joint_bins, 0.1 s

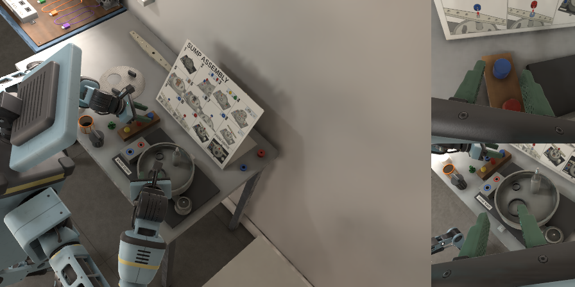R joints 120 99 -54 130 -51 68 -17, 371 -314 1117, 45 62 -64, 81 -58 1, 38. L joints 94 23 -69 110 -152 76 54, 590 3 895, 70 -32 -64, -41 -91 0, 48. Torso joints 354. Base. Camera 19 -796 2271, 43 32 -84, 74 -67 12

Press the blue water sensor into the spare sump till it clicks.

128 128 128 128 128 128 128 89 127 127 127 123 127 125 127 110 128 128 128 128
